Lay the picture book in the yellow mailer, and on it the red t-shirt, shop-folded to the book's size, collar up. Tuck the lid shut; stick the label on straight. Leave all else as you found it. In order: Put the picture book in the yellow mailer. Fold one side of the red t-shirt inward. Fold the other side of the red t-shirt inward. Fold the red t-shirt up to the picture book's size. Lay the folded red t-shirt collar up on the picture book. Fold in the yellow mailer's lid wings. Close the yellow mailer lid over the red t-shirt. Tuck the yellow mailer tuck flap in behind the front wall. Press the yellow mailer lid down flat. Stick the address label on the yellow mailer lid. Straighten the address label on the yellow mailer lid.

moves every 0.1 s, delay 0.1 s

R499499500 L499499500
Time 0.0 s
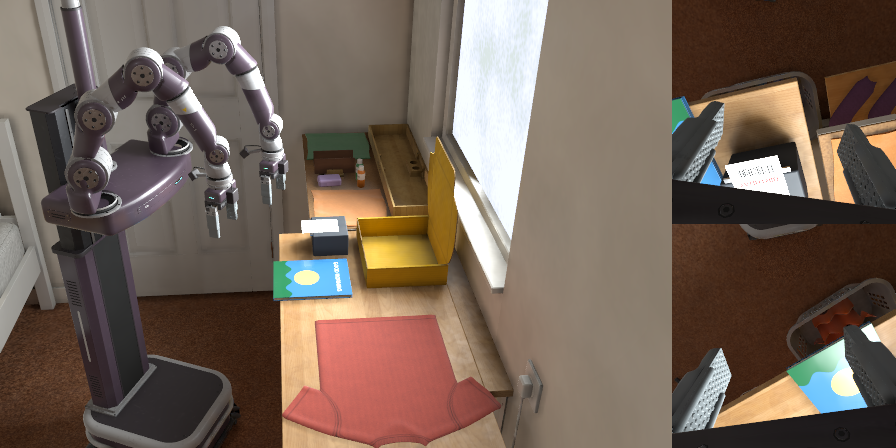C531 R423750664500600500532500595094e384636658 L451763732500600500533500595094e419644735

R499500500
R499501500500499499500
R500502500500498498500
R501502500500497497500
R502504500500495496500
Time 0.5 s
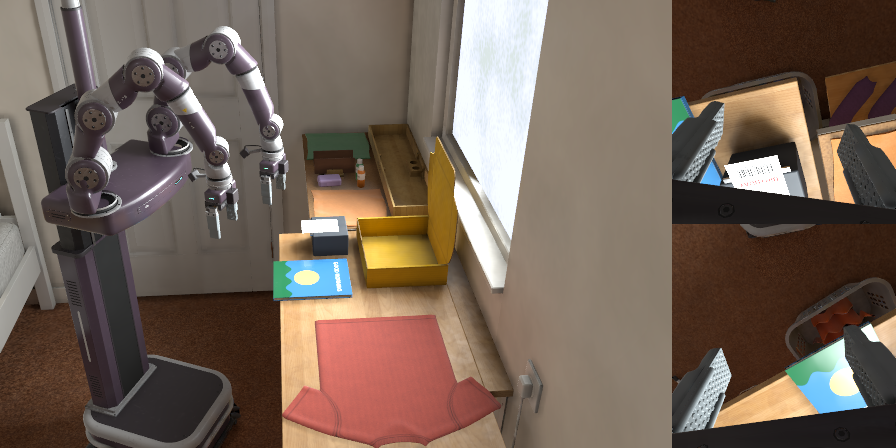C531 R424751664501600500531500595094e384636658 L451763732499600500533500595094e419644735

R503506501500494496496
R504508502500493495500
R505509502500491493496
R505510502501490492500
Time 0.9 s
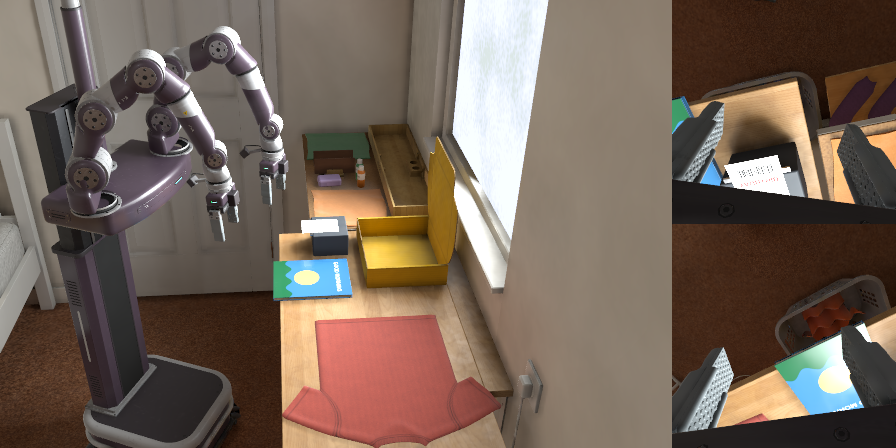C531 R426754665507600500522498598090e385637658 L451763732499600500533500595094e419644735

R506511502501489491497
R507512501500488490500
R507514502499487490500
R508514503498488490500
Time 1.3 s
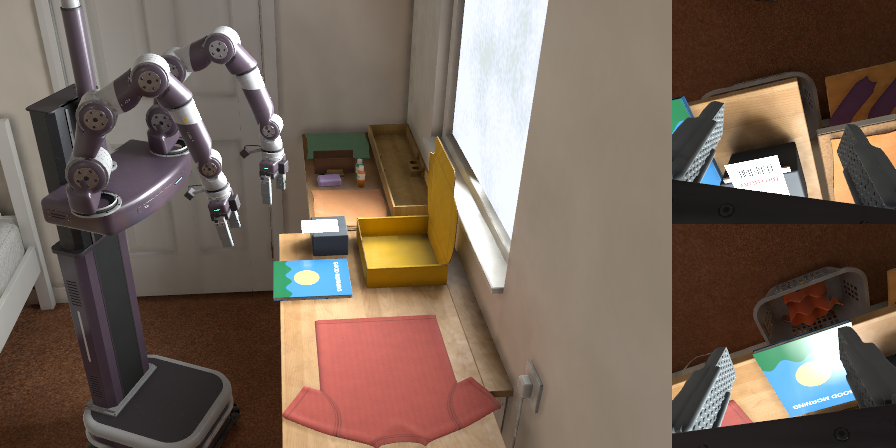C531 R429759666520598503505496600085e388640659 L451763732499600500533500595094e419644735

R508514504498487489496
R507514504498487488500
R507513504498487489500
R505509502498491492500
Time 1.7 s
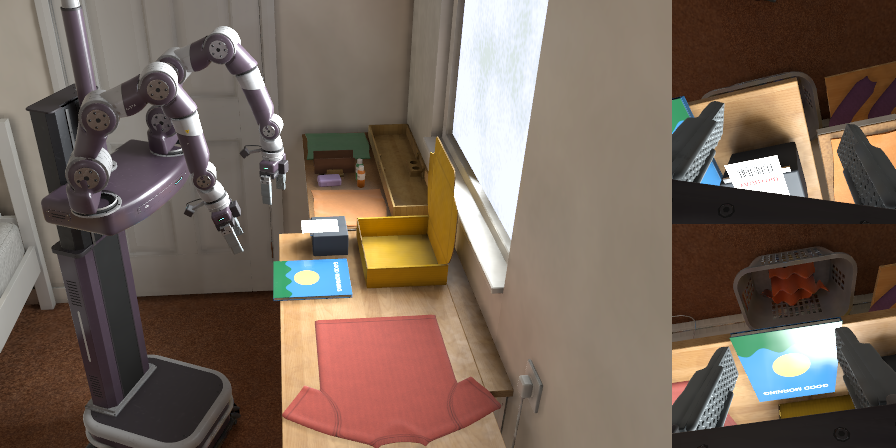C531 R433766668534594506484499599081e392646660 L451763732499600500533500595094e419644735

R501504500499496496500
R499501500500499498497
R501502500499498497500
R503506502498495495500
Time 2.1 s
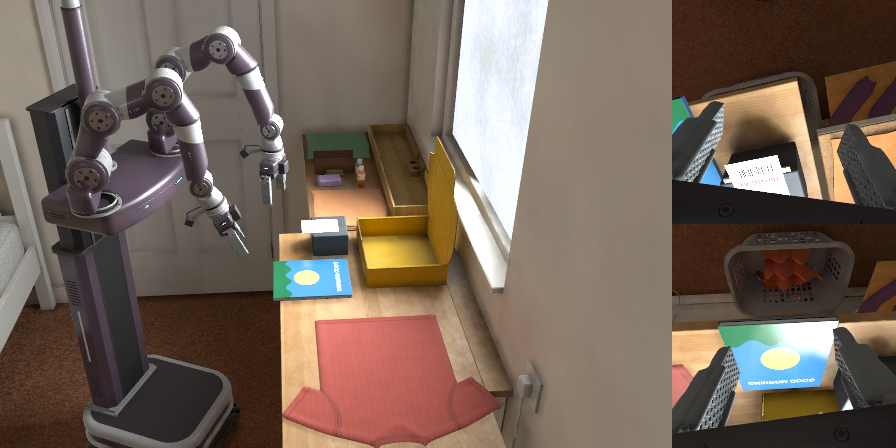C531 R435769668541591508476502597078e394649660 L451763732499600500533500595094e419644735

R504507502498493493500
R506508500497491492500
R507510501496490490495
R507511503495489488500
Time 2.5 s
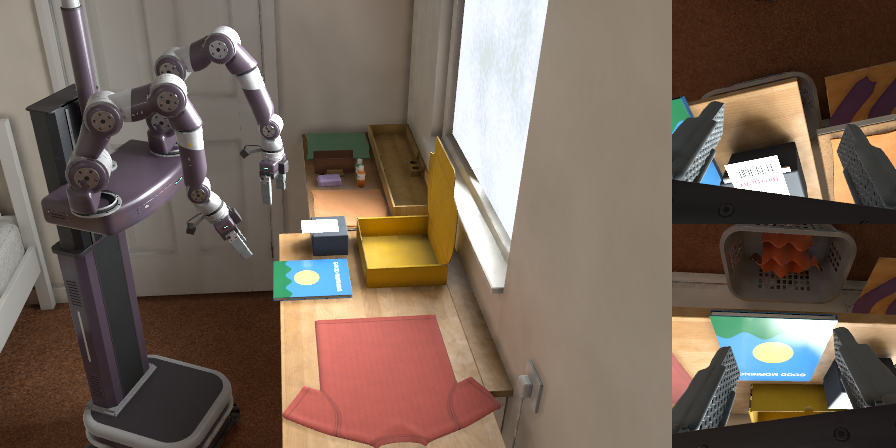C531 R437772669548587509466508594078e396654661 L451763732499600500533500595094e419644735

R506511503494489488500
R507511503494490489500
R507511503494490489496
R507510503494489488500
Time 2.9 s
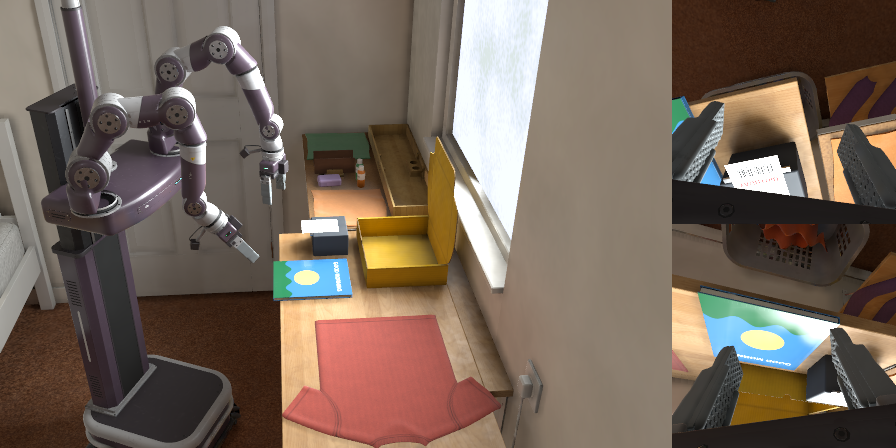C531 R441778670560579512454523586073e401664663 L451763732500600500533500595094e419644735

R508510502493490487497
R508510501492491487500
R509510501492492487500
R509510501492493487500
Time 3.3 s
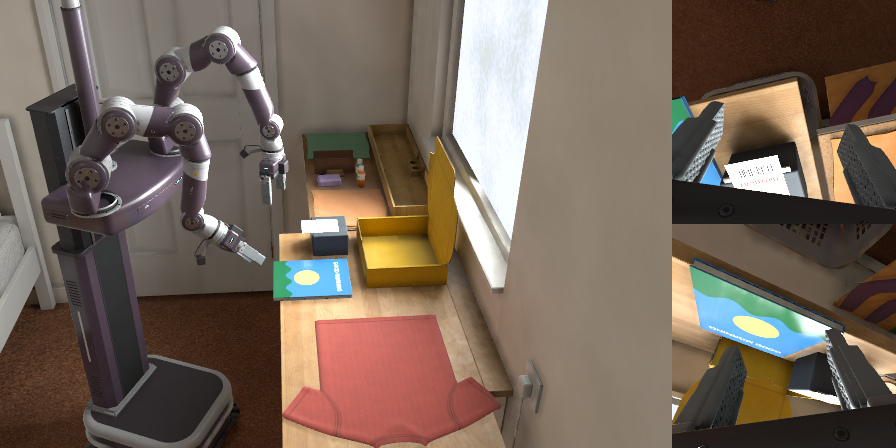C531 R445783672572568514447540575066e404675664 L451763732500600500533500595094e419644735

R506510500491493488495
R504509499491494488500
R501509498490495487500
R500508498489495487500
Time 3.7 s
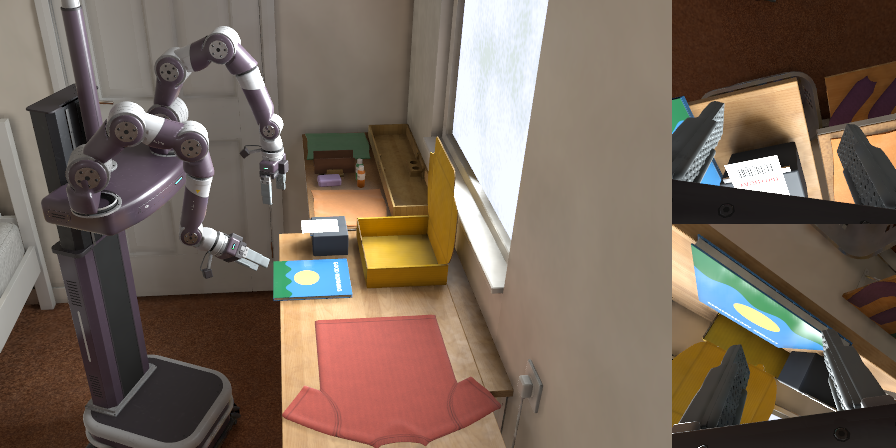C531 R449788672582555514449559563061e406687665 L451763732500600500533500595094e419644735

R500508498489495488495
R500508498489495488500e451526490 Le501500500
R499508497489496488500
R497505497488496487500
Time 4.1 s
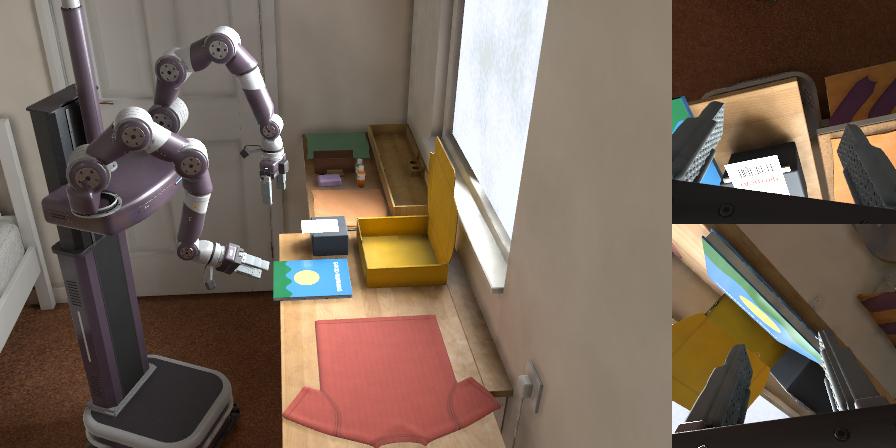C531 R450792671590542513458576549056e400700665 L451763732499600500533500595094e419644735

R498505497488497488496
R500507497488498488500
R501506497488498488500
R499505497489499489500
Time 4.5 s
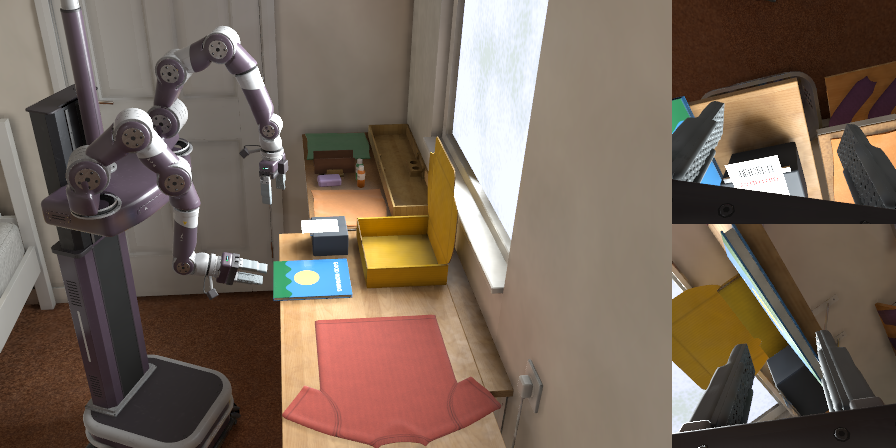C531 R450795670596525512472591531052e392712663 L451762732500600500533500595094e419644735

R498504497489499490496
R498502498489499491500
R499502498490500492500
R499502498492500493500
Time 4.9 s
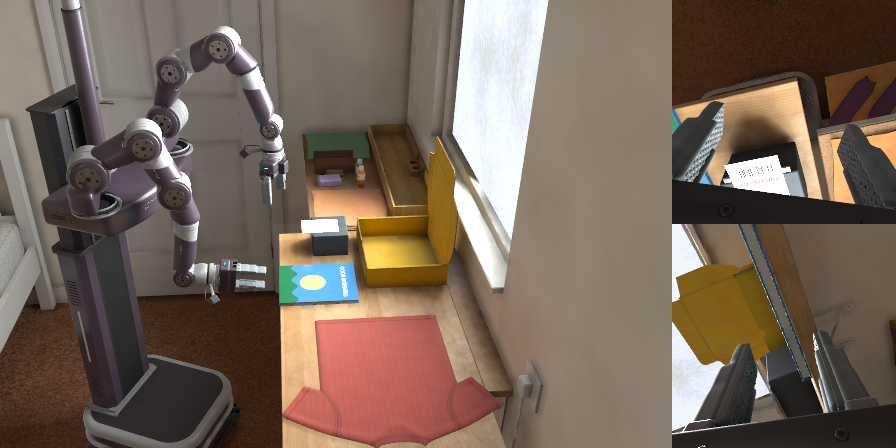C531 R450797669599512510487598514048e391722663 L451762732500600500533500595094e419644735

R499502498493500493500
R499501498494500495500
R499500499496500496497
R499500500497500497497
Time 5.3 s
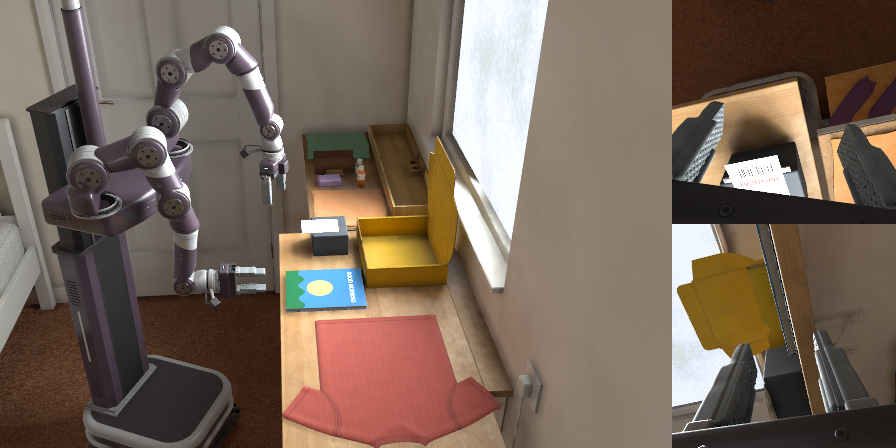C531 R450798668600503509497600503048e390728662 L451763732499600500533500595094e419644735

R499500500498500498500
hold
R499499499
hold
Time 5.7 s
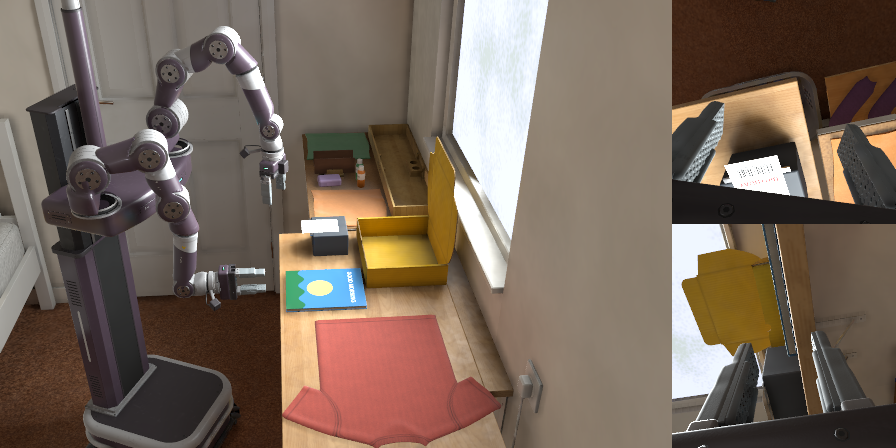C531 R450799668600500509500600500045e389730662 L451763732499600500533500595094e419644735

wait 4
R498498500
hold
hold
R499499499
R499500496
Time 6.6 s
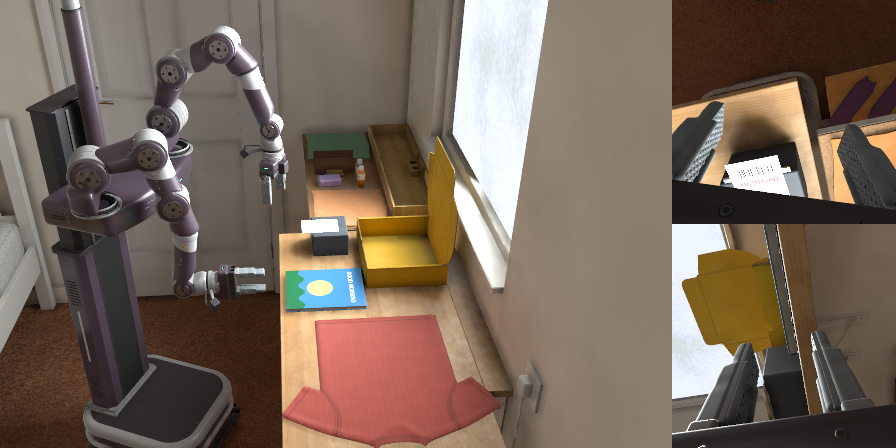C531 R450798668600500509500600500045e389730662 L451763732499600500533500595094e419644735

R500501493500500500506
R502502489
R503504484500500500510
R506505482
